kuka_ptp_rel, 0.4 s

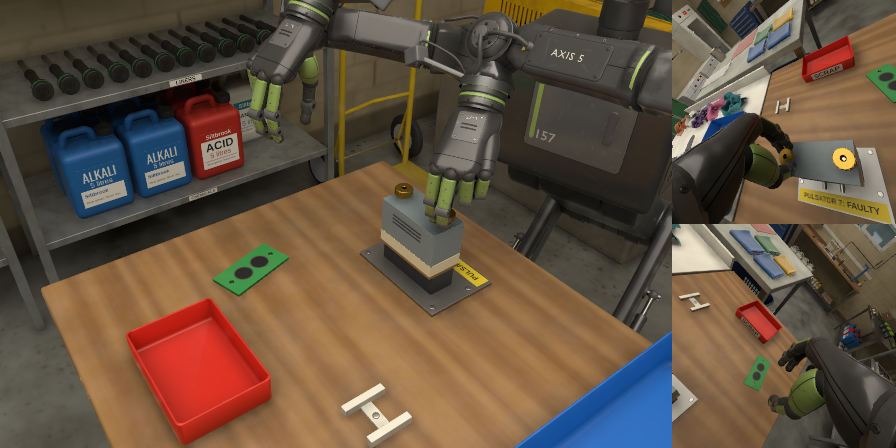R joints 103 58 -64 107 -101 98 -134, 473 -271 1020, 0 0 -100, 100 0 0, 46, tips 15 16 124, 24 78 125, 6 77 125, -10 40 66, -21 39 59. L joints 117 6 -90 105 82 -100 111, 408 -49 941, 0 -1 -100, -96 -26 0, 17, tips 17 -31 124, 24 -62 125, 7 -64 126, -10 -42 57, -21 -41 51. Torso joints 248. Base. Camera 1013 278 1416, -61 -52 -60, -65 76 0

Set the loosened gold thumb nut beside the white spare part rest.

R: PTP_REL {A1 -0.01, A2 -0.05, A3 -0.02, A4 -0.11, A5 -0.02, A6 -0.01, A7 -0.06}
R: GRIP(46.1)
L: PTP_REL {A1 3.76, A2 4.78, A3 -1.71, A4 0.99, A5 2.86, A6 2.09, A7 -3.64}
L: GRIP(1.6)
L: SET_thumb({thumb_x -1.9, thumb_y 4.4, thumb_z 1.9})
L: SET_index({index_x 0.6, index_y -2.9, index_z 0.6})
L: SET_middle({middle_x -0.5, middle_y -2.2, middle_z 1.3})
